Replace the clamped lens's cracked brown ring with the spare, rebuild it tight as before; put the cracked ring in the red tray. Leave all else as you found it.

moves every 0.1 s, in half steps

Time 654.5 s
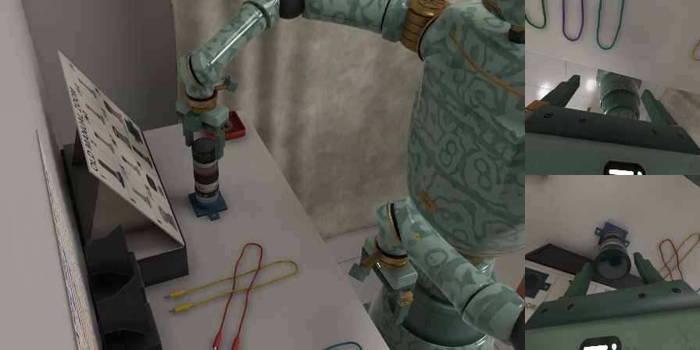C543 R468729514500600500590500456073e515660568 L560746426500600500460500592110e598682365

R500498500500392500500e500510500
R500500500500394500500
R500500500500394500500
R501500502500392500500
R501500502500394500500
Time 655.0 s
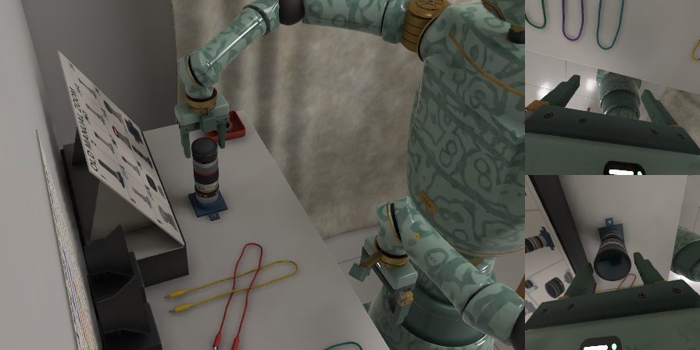C543 R468729514501600500586500551073e515664569 L560746426500600500460500592110e598682365

R501500502501394502500
R500498500500400500460e501508502
R502498499500438500460
R500498500500480500460
R500498500500512500490
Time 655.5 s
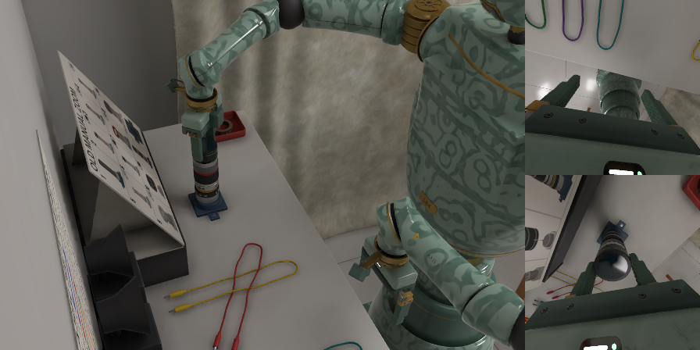C543 R468729514500600500536500593058e515666569 L560746426500600500460500592110e598682365

R500498500500532500490
R500498500500558500490
R500498500500580500500
R501498502500590500500
R501498502501592502500
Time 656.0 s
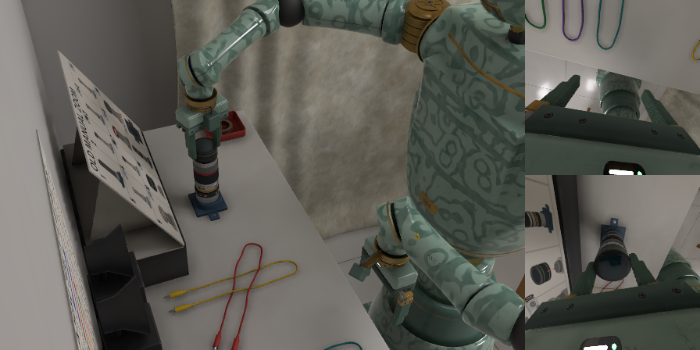C543 R468729514501600500580500560058e515664569 L560746426500600500460500592110e598682365

R500498500501592502500
R500498500500590500500e500482497
R500498500498590501500
R500498500498586501500
R501498502500554500500
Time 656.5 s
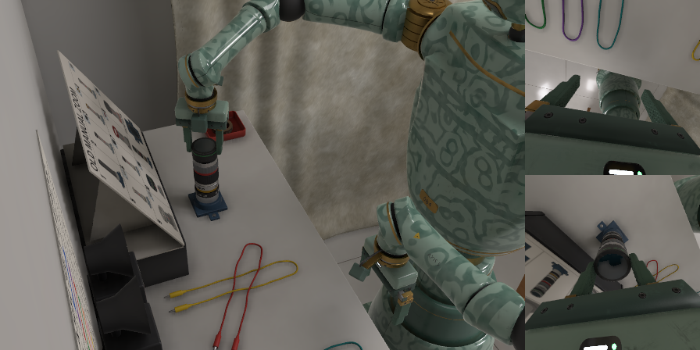C543 R468729514500600500598500482058e515661568 L560746426501600500460500592110e598682365

R501498502501520502500
hold
hold
R500498500500522500500
R500498500500546500500
